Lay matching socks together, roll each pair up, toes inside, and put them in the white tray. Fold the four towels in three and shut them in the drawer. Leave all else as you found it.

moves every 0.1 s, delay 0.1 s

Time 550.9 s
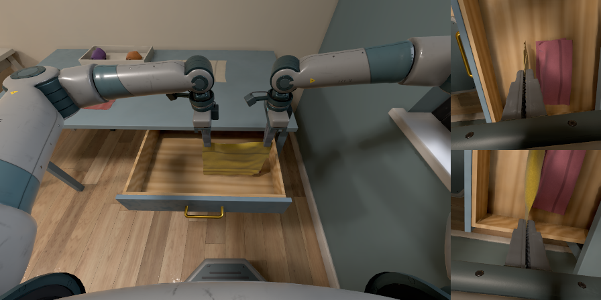C552 R540628354500600500499500600002e617538327 L486628354500600500499500600003e404559333 E500552

R500522484 L501522484499500500500
R500522481498501500500e500510501 L500522481498500500500
R500521479e499511501 L500521479497500500500
R500520479498500500500 L499520479
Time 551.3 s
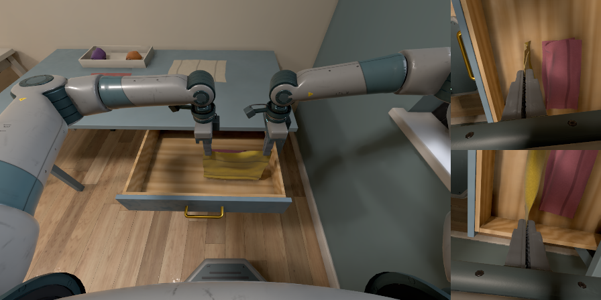C552 R540634349500600498499502600002e617541327 L487634349500600499499501600003e404563332 E500552

R499519478498500500500 L499520478498500500500
R499519478497500500500 L499520478498500500500
R499520478 L500519477497500500500
R500520478497500500500 L500520478
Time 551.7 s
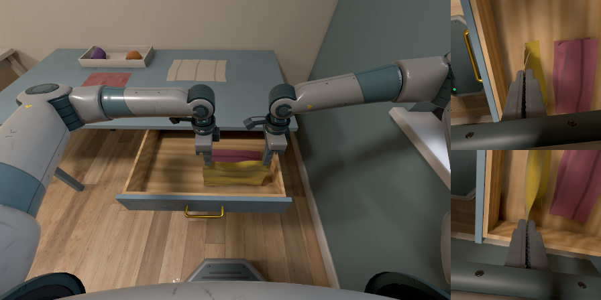C552 R540641343500600496499504600002e617544327 L486641342500600496499503600003e403568331 E500552

R500520478497500500500 L500520478497500500500
R500520478497500500500 L500520478497500499500
R500520478497500500500 L499520478497500499500
R499521478497500500500 L499520479497500500500
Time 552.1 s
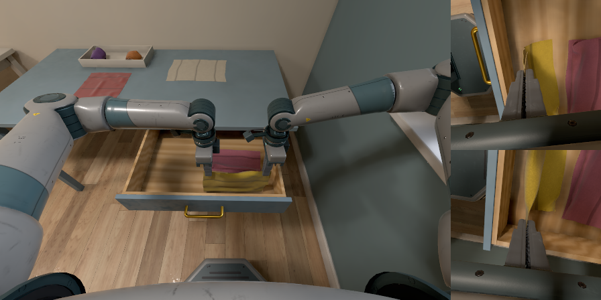C552 R540648335500600493499507600002e617549327 L487648335500600493499507600003e403573330 E500552

R499521479497500500500 L499521478497500500500
R500520478497500500500e498514501 L500520478497500500500e501512496
R500517481 L500517481497500500500
R500512485498500500500 L500512486
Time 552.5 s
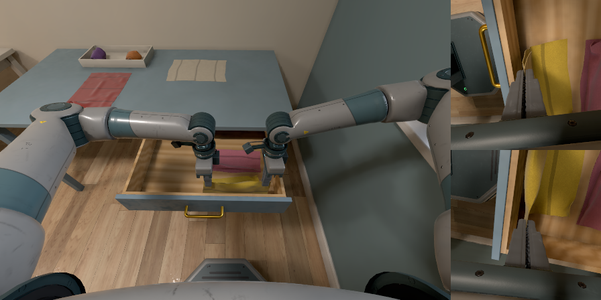C552 R540655329501599489499511599002e617555327 L487655328500599490499510599003e403579328 E500552

R499507490 L499507491
hold
hold
R500500499 L500500498
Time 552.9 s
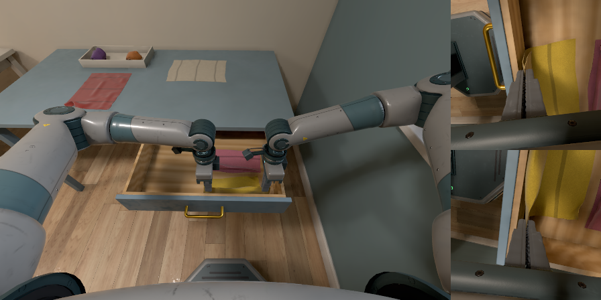C552 R540658326500599488499512599002e617558327 L487658326500599489499511599003e403581328 E500552

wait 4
R500499500 L500499500
R499500503499500500500 L499500503499500500500
R498502508 L498502507497500500500
R497507513497499501500 L497507512496500499500
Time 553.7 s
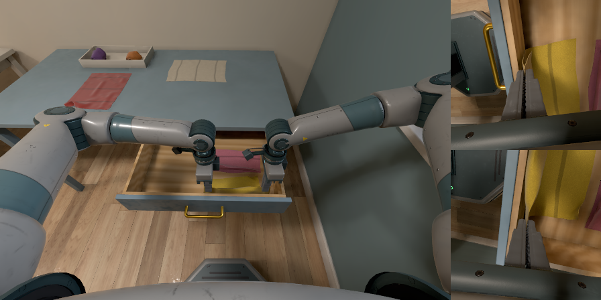C552 R540658326501599487499513599002e617558327 L487658326500599488499512599003e403581328 E500552

R497512517495499500500 L497511516495499499500
R497516519495499500500 L497516518495499499500
R497518520496499500500 L497518518495499500500
R498519519496500500500 L497519517496499500500
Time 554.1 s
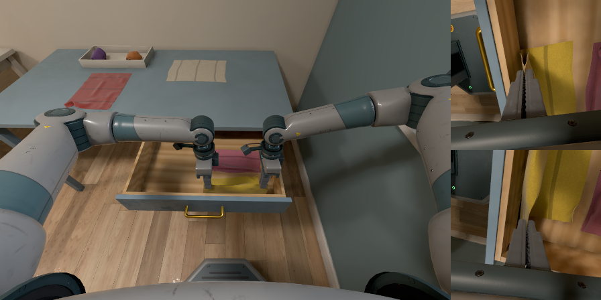C552 R539662331501598482498518598002e614560328 L486662331501598483499517598003e403582327 E500552

R498519518496500500500 L498520517497499500500
R498519518496499500500 L499520517497499500500
R498519519497499500500 L499520517496499500500
R498520519497499500500 L498519517496499500500
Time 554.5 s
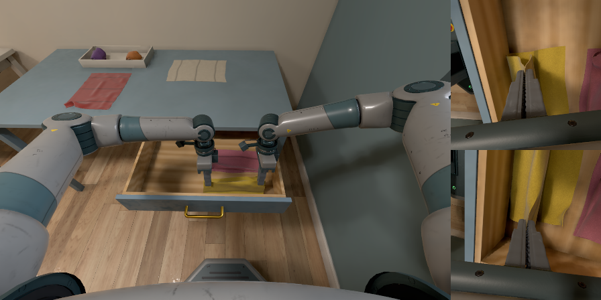C552 R538669338501597477498523597002e610565330 L485669337501597478498522597003e405585327 E500552

R498519519496500500500 L498519518496499500500
R498519519496500500500 L498519518496500500500
R498518519495499500500 L498518518496500500500
R498518519496499500500 L498518518496500500500
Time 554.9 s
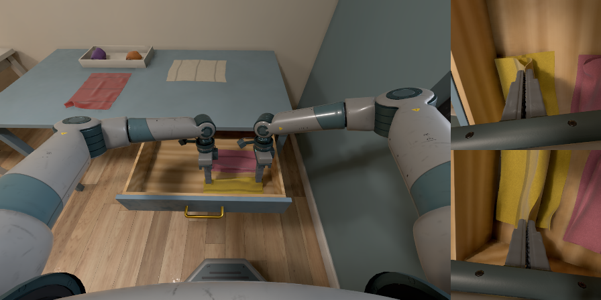C552 R538675344501596473497528596002e605570331 L485675343501596472497528596003e409589327 E500552

R498518519496499500500 L498518517496499499500
R499515516497500500500 L499515515496499499500
R499512512497500500500 L499511512497499500500
R500506507 L500506507
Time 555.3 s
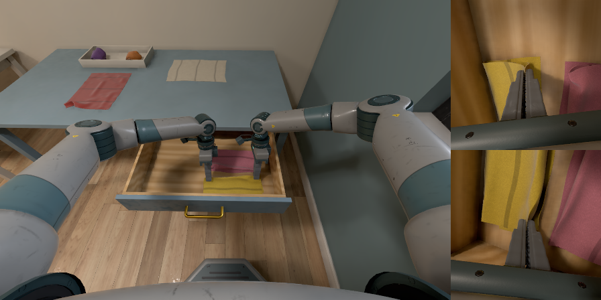C552 R537682351501594467496533594002e598576332 L484682349502594467496533594003e414592327 E500552

hold
R500500500
hold
hold
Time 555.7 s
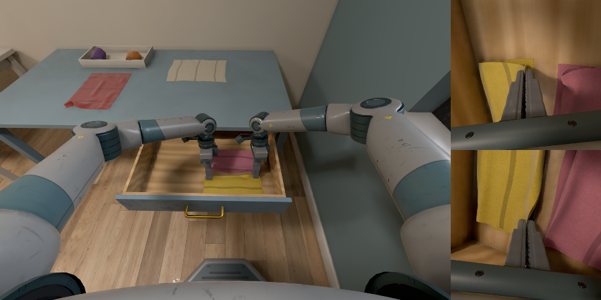C552 R537683353501594466496534594002e596577333 L484683351502594466496534594003e416593328 E500552

R500499500499500500510 L500499500499500500510
R500499501499499500511 L500498502498500500511
R500497503498499499500 L500497503
R499496504497499499509 L500496504497500500509
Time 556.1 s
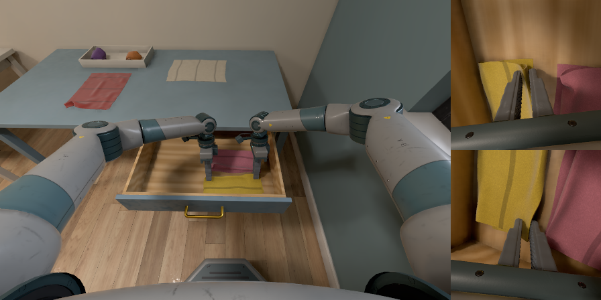C552 R537683353501594465496535594013e596578333 L484683351502593464496536593014e417593328 E500552

R499495506 L499495505
R499494506499500500504 L499494505499500500505
R499494505 L498494505
R500495503500500500500 L499495503
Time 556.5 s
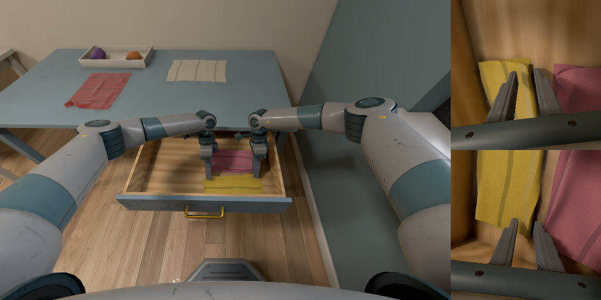C552 R537682355502593463495537593026e593578333 L484682353502593462496538593027e419592328 E500552

R500497501 L499496502500500500500
R500498500
hold
hold
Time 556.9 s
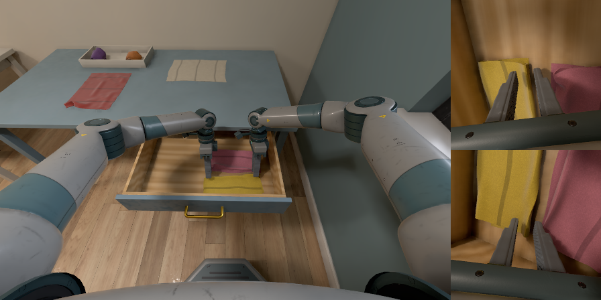C552 R537681356502593462495538593026e593577334 L483681354502593462496538593027e419592329 E500552

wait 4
R500494503502500500500 L500494502502500500500
R500488507505501500503e504487502 L500488506505500500500
R500477508508501500503 L500478507508500500500e489483504
R500468505510501501500 L499469505510500500504
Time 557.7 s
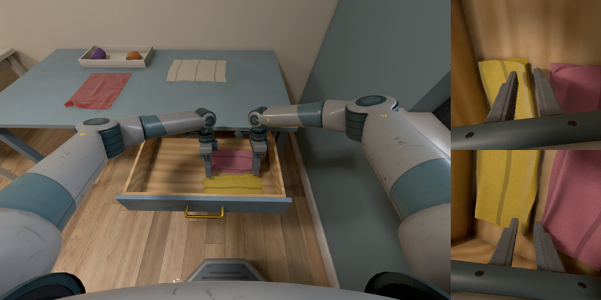C552 R537680357502593464496536593030e593576334 L483680355502593464496536593027e418591329 E500552

R498462501512501501500 L499463502512501500500
R498460498512501501504 L497460499512501500500
R496459495512501500500 L497460497512501500500
R496459494510501500500 L496460496510501500504
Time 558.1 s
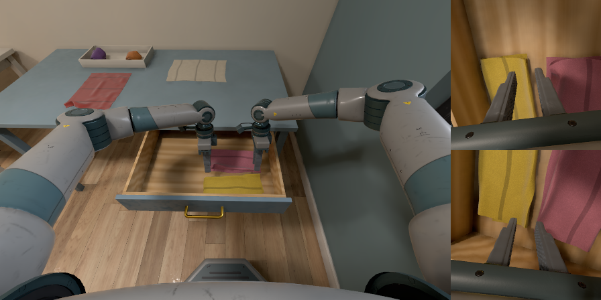C552 R536669359501597477496523597033e600565334 L483669356501597477496523597031e411583330 E500552

R496459493509501500500 L496459495509501500500
R497461492508501500500 L496460494508501500500
R497466493507501500500 L496465495507501501500e490478502
R498473494505501500503 L497473496505501501500
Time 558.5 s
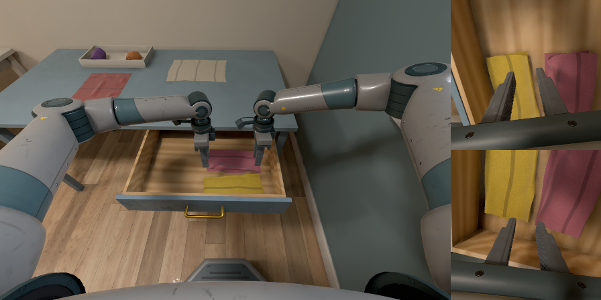C552 R535656357501599488498512599033e606555332 L482656355501599488498512599035e404575330 E500552

R498483496 L499484497
R499492497501500500500 L499492498501500500500
hold
hold
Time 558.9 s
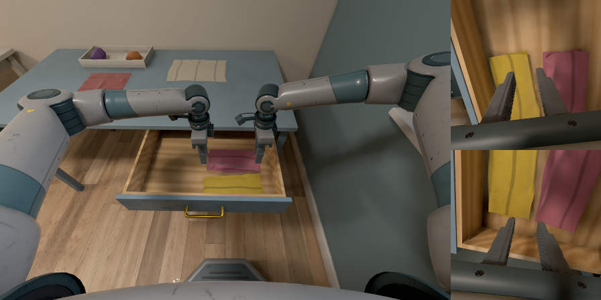C552 R535649356500600493498507600036e608550332 L481649354500600493498507600035e402570330 E500552

hold
hold
hold
R498491501501503500500 L497491501501503500503
R494481503502506500503 L492482503501506500504
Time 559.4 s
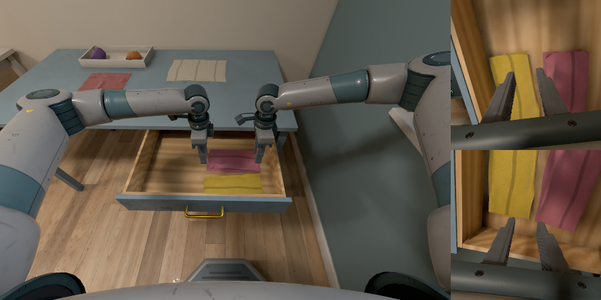C552 R535649355500600493498507600036e608550332 L481648354500600493498507600035e402570330 E500552

R486469507502509500500 L484470510502510499500
R477463509503512500500e483479507 L476463517503512499500
R468463512503513500500e474478510 L469463525504513499500
R462467513503513500505 L465467530504513500505
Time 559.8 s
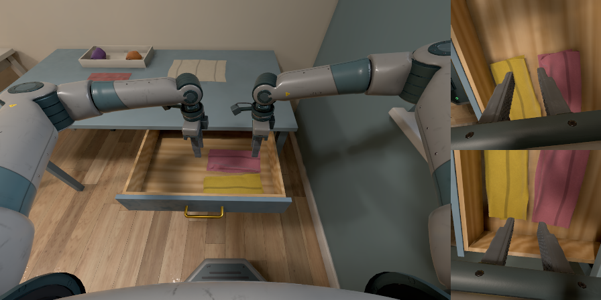C552 R529639358500600496509504599039e606546333 L475639358500600496509504599039e398566329 E500552

R458474514503513500500 L462474534503513500500
R456480515503514500500 L461480536503514500500
R454486515502515499500 L460486537502515500500
R453490514501517500500 L460490538502517500500
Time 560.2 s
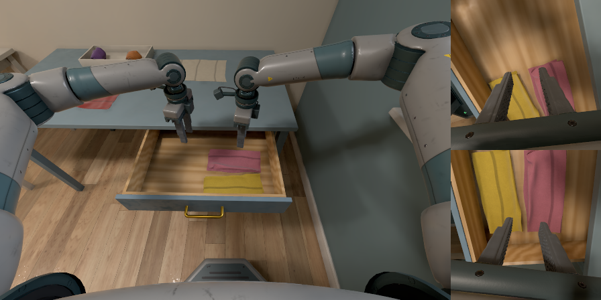C552 R516631363500600499525501597044e595540336 L463631370500600499525501597044e391559326 E500552

R451493514501517500500 L460493540501517500500e495491498
R451495514501516500500 L461495541501516500500e500494501
R450496513501515500500 L462496541501515501500e503496502
R450497513501514500500 L462496541501514501500e505497503
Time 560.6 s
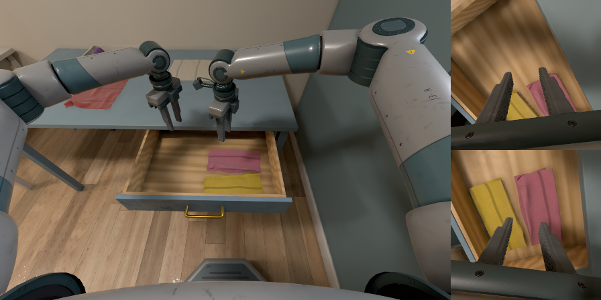C552 R500629368500600499543500590044e579540340 L450629383501600499543500590044e388556325 E500552

R450497513501513501500 L462497541501513501500
R450498512501512501500 L462497542501512500500
R450497512501512501500 L463497543501512500500
R450498512501511500500 L464497543501512500500
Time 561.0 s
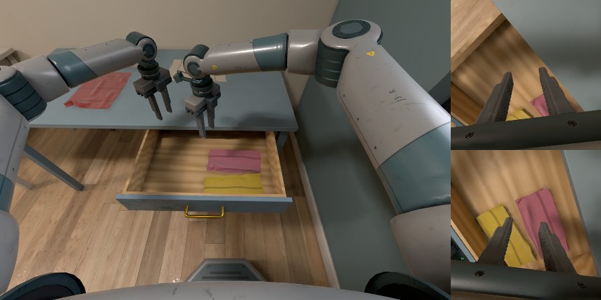C552 R483628373500600500556500583044e562541341 L437628397501600499556500583044e390555326 E500552

R450498512501511500500 L464498542501511501500
R452498512501510500500 L465498541501511501500
R459498511501509501500 L470498535501509501500
R468498508501507501500 L477498527501507501500
